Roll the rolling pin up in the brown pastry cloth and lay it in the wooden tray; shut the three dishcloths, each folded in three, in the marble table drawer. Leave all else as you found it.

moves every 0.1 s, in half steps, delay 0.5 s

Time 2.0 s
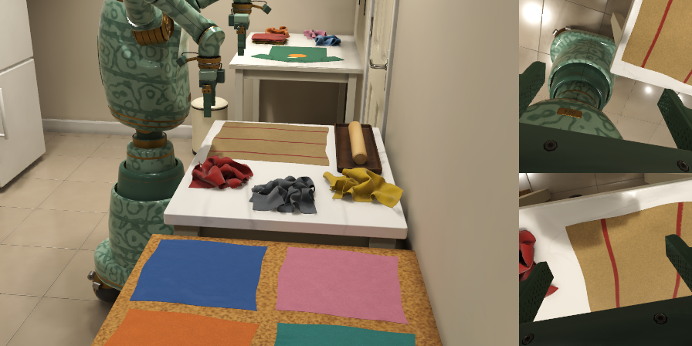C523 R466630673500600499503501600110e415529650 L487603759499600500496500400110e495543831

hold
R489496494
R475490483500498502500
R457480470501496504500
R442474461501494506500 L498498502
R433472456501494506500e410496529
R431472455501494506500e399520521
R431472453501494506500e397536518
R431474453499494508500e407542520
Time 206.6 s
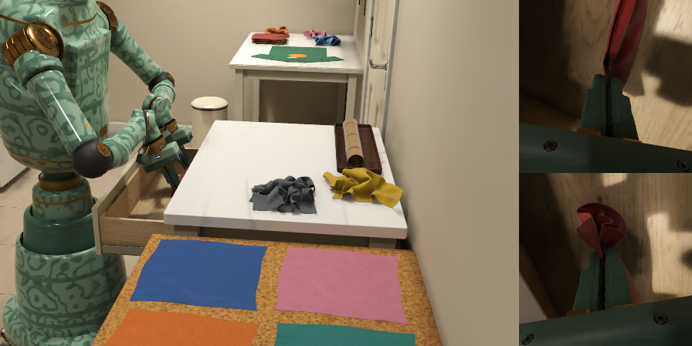C523 R444683648542591496410542509003e402633581 L446683690542591496410542510003e417633765

R496510501 L496510501502500502500
R494510501502500502500 L494510501
R492508501502500502500 L492508499500500502500
R492508499500500502500 L492508501499500504500
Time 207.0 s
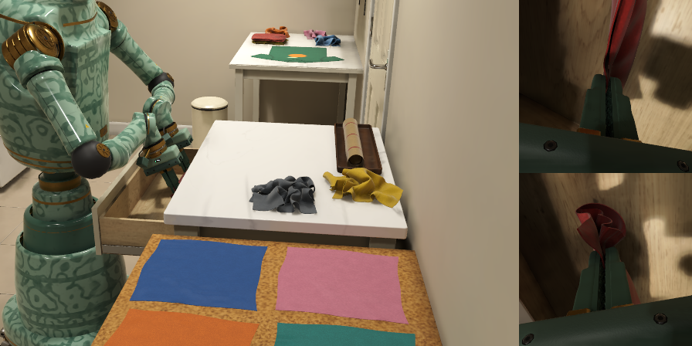C523 R443686648541591495409541509003e401633581 L446686690541591496409541510003e416633765

R492508501499500504500 L492508501
R492508501 L492508501502500502500
R492508501501500504500 L492508501501500504500
R492508501 L491508503
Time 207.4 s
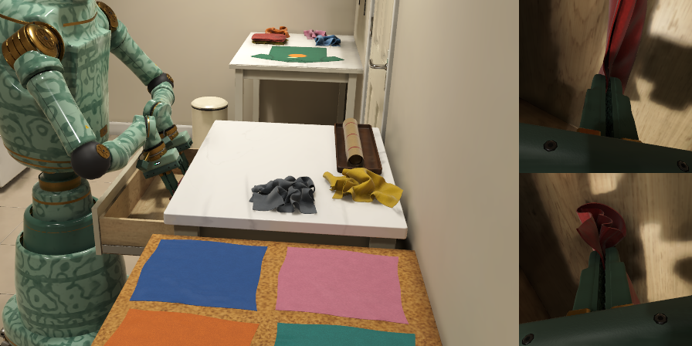C523 R442688649539592496409540509003e401634582 L445688690540592496409540510003e416633764

R490508500499500504500 L489508502499498504500
R489508502499500504500 L490508500499500504500
R489506502501500504500 L490506500501500504500
R490506500501500504500 L489506502501500504500
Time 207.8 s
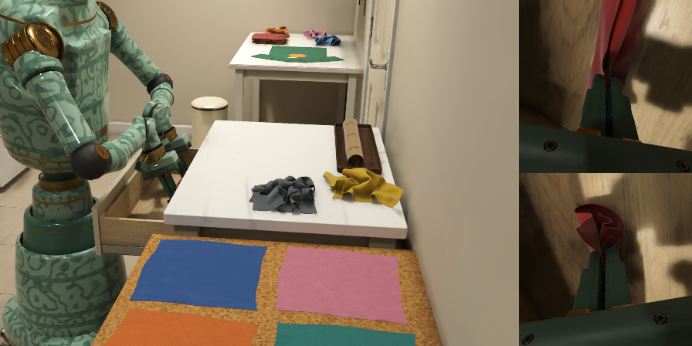C523 R441690649537593496408537509003e400634582 L443690690537593496408537510003e415634764

R490506500501500504500 L490506500499500504500
R489506502499500504500 L489506502501500504500
R489506502499500506500 L489506502501500504500
R488506500501500506500 L490506500501500506500
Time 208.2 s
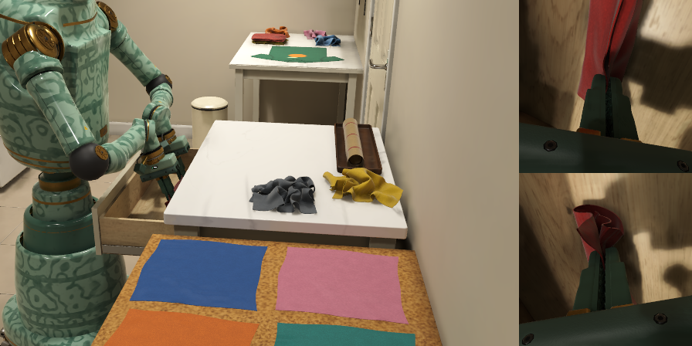C523 R439692649534594496407534510003e400635582 L441692690534594497407535510003e415634764

R488504500501500504500 L488506500501500506500
R490504500501500504500 L487504502499500504500
R489504502501500504500 L487506502499500504500
R487506502499500506500 L489506502501500506500
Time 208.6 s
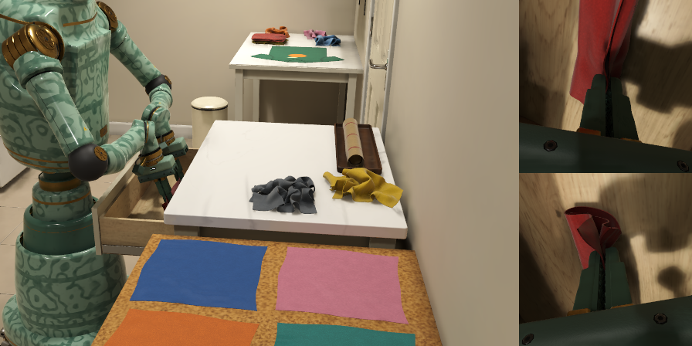C523 R436693649531595496405531510003e399635582 L439693691531595497406531510003e414635764

R488506500499500506500 L490504500501500506500
R488504500501500506500 L488504500501500506500
R487504502503500509500 L486506502501500508500
R487506502502500511500 L487506502500500510500
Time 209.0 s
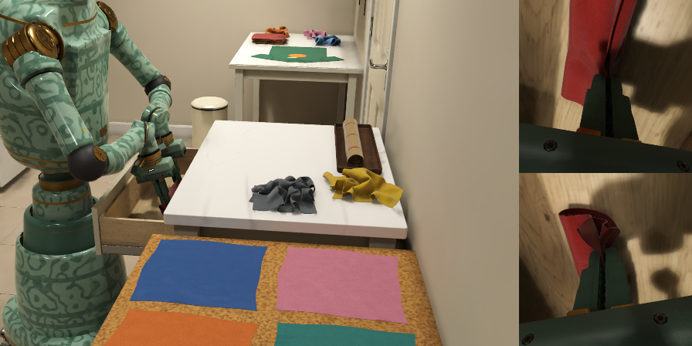C523 R434695650527596497404527510003e399635582 L436695691527596497404528510003e414635764

R487506502500500512500 L487504502502500513500
R487504502500500512500 L487504502502500513500
R487504502502500511500 L487504502502500511500
R488504500502500511500 L487504502500500510500
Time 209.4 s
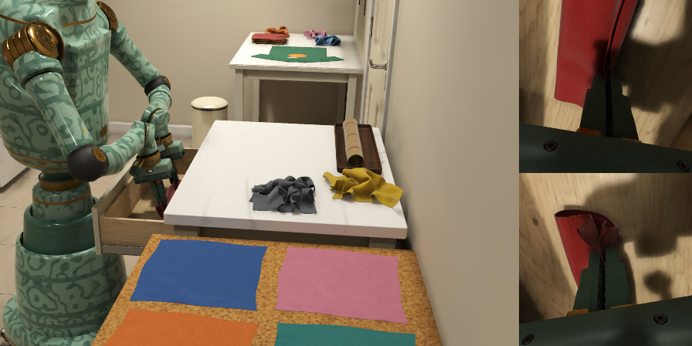C523 R431696650522597498403523510003e398636582 L434696691523597498403523511003e413635764

hold
hold
hold
hold
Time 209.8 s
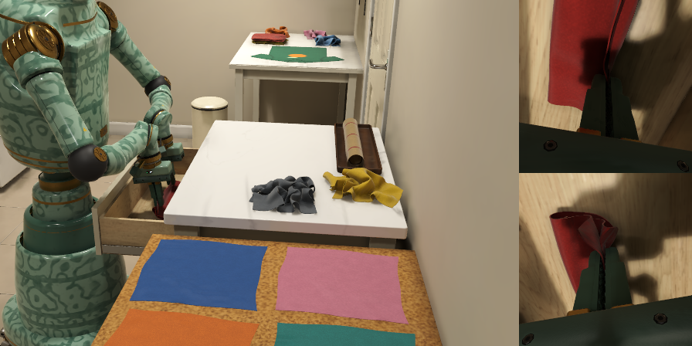C523 R429697650514599498401514510003e399636583 L431697691514599499402514511003e414635764

L500500500
L498502500
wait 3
R496500501499500504510 L498500502501498504510
R491502503501500508518 L496500501501498508518
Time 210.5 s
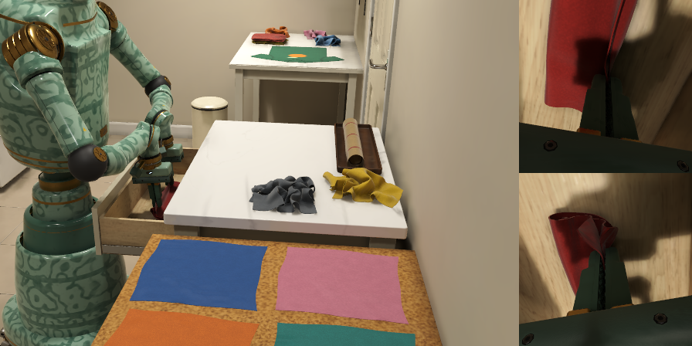C523 R428698650510599499401510510003e399636583 L430698692511599499401511511003e414635764

R489502502502500513500 L492500501502500513500
R488502500502500514509 L488500500502500514509
R488500500501500516500 L487498502501500516500
R486498502501500516500 L486498502501500516500
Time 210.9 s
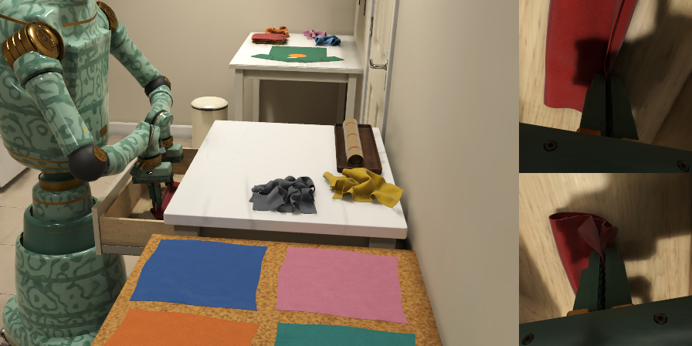C523 R427698650510600499401510510003e399636583 L430698692510599499401510511003e414635764

R483498503501500516500 L484498501501500516500
R483496503501500516500 L482496501503500517500
R483492503501500516500 L482494501503500517500
R484490501502500514500 L484490501501498516503
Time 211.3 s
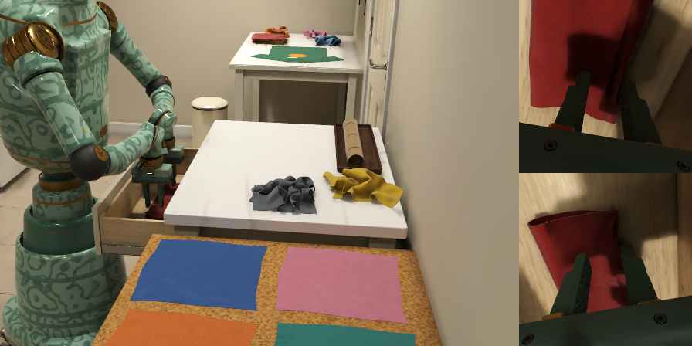C523 R425698650500600500401500511030e399636583 L428698692500600500401500510030e415635763

R488486500502500511500 L488486500500498510500
R492482501 L494480501501500504500
R496472499500500500500 L496472501500500500500
R498464500499500496500 L498464500499500496500
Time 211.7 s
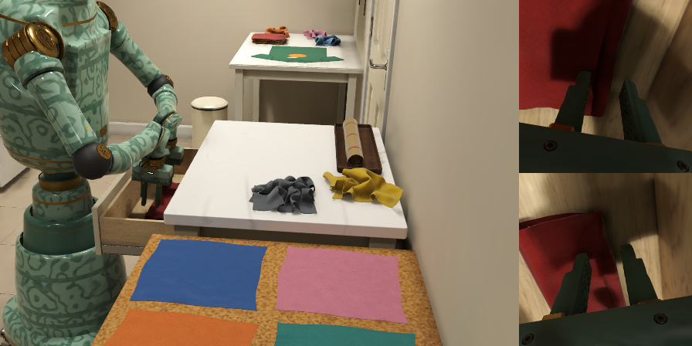C523 R422698651487599501401487510030e401635584 L424698692488599502401487510030e416634762

R500464500499500494500 L500464498499500494500
R502468498499500492500 L504468499499500492500
R506468499498500489500 L506468499500500490500
R512468500498500489500 L510468500500500488500
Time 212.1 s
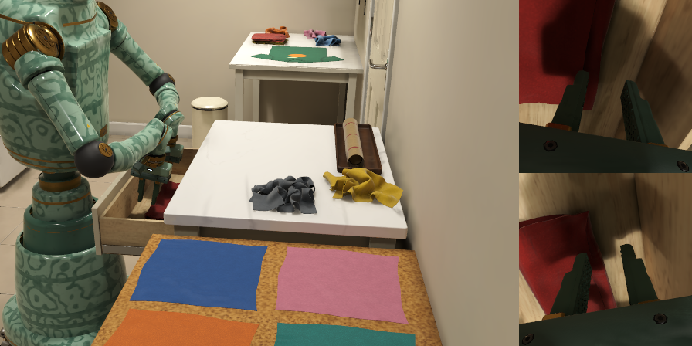C523 R419694651481598502402481510030e402634584 L422694692481598502402481510033e418633762

R514470498500500490500 L514470498500500490500
R517470497500500490500 L517470497498500489500
R516472499498500489500 L517472497498500489500
R514476498498500489500 L516476499499500492500
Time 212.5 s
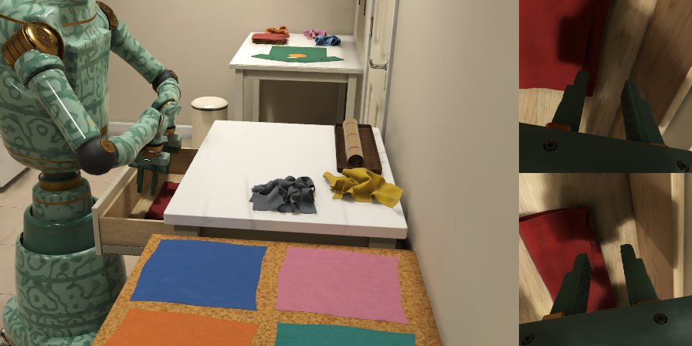C523 R420687651487599501401487511030e405631582 L423687692487599502401487509033e420630763

R512480500499500494500 L514480498501500494500
R511486498499500496500 L511486498501500494500
R506492499 L506492499
hold
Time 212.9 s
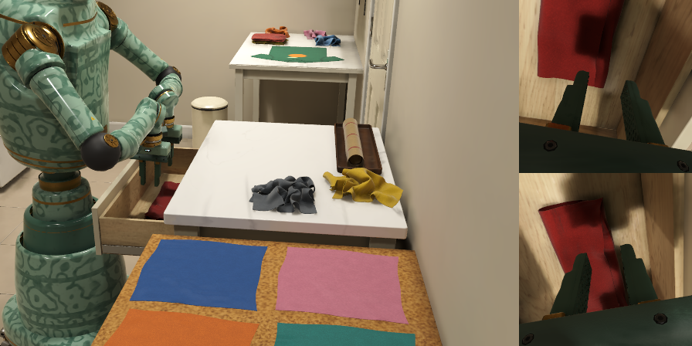C523 R423680651495600501401495511030e408628581 L426680692495600500401495510033e423628764

hold
hold
R500476500 L500476500
R502450498 L500448500498502500500
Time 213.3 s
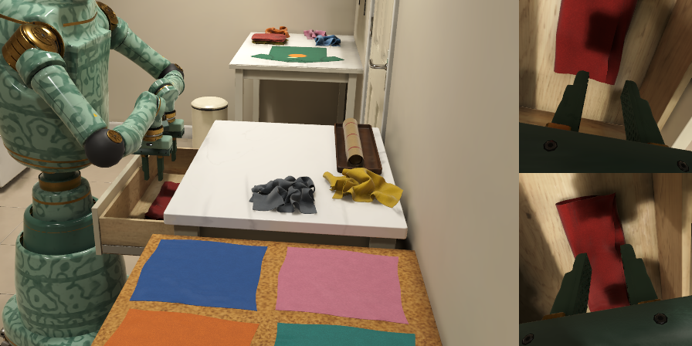C523 R426676650500600500401500511030e410625580 L429676692500600501400500510033e426625764

R507430497 L506428499
R511418498 L513416498e543448495
R517420497500498500500 L517418497e540446493
R523428496 L521428496500500500500
R538436494500500498500e525454496 L535436496498500498500
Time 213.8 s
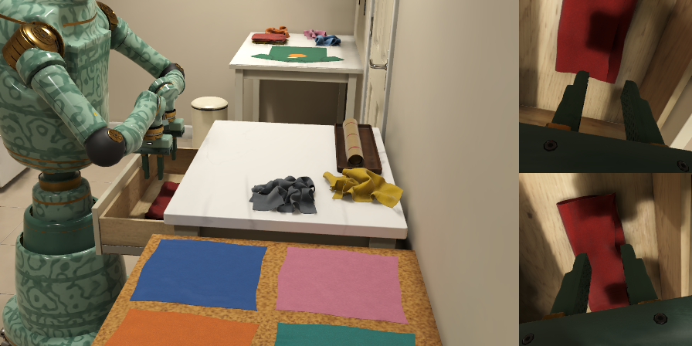C523 R426674651500600500401500511030e412624580 L429674692500600501400500510033e427624764

R554440493501500496500e522458500 L554440495499500496500
R568446492499500494500e520460501 L570446494501500496500
R581450492499500494500e519464507 L583450492501500496500
R589458493499500496500e516474513 L587456491499500496500
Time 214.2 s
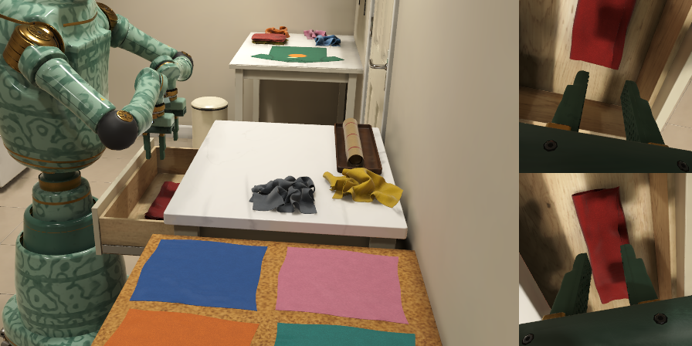C523 R429657650500600500401500510030e420612579 L432657691500600500401500511033e435613763

R590466494499500494500 L589466491499500494500
R589474491501500494500 L587474489497500493500
R583482492503500494500 L579482488
R585486493505500495500 L580486486494500497500e507510471
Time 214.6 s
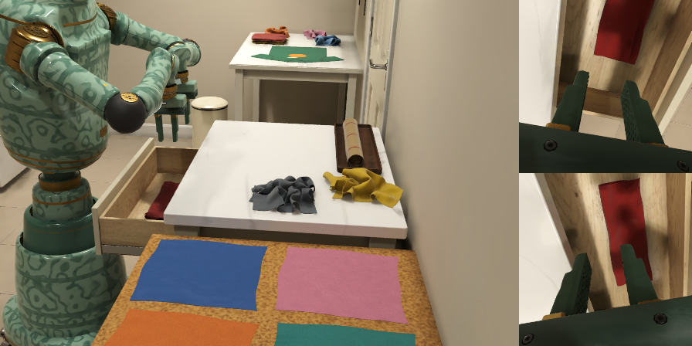C523 R440644648503600500401503510030e425602579 L443644690503600500401503511033e441602762

R584490495505500495500 L578488483492500497500e506514467
R586492495505500495500 L578490483494500497500e507510461
R586492495507498495500 L578492481495500495497
R582494494 L573496480495500495500
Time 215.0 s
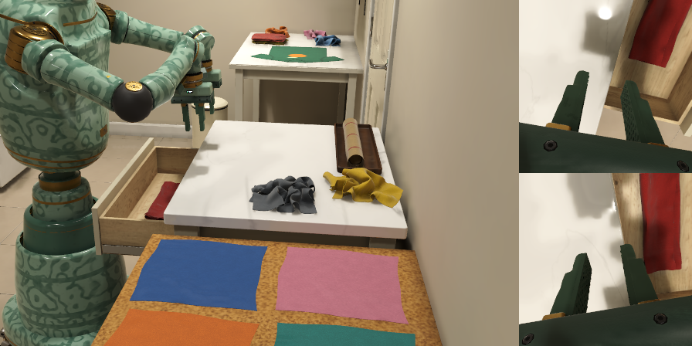C523 R460636647506600500401506510030e429597582 L463636688506600498401506511033e444598758

R576496495503500494500 L564498483494500497500
R560498496503500494500 L551498487
R541500497503500496500 L536498490
R520500500 L517500493499500496500
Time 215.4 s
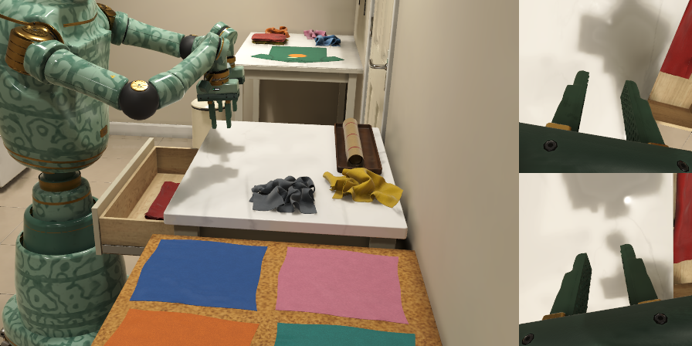C523 R479633645509600504401508510030e431598588 L480633684507600494401507510033e446599750

Re499506508
hold
hold
hold
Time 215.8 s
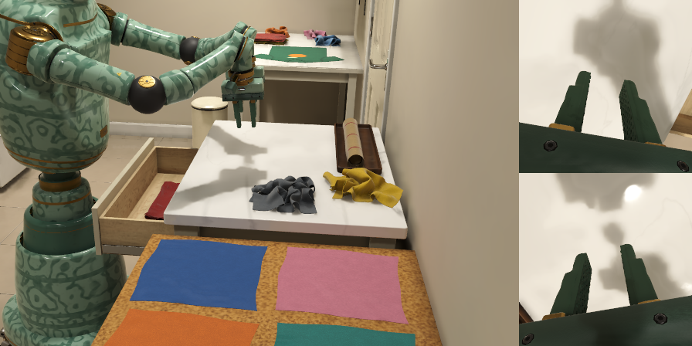C523 R495632644510599507401509509030e434596597 L495632680508599491401509510030e448598741

hold
hold
R498498498
hold
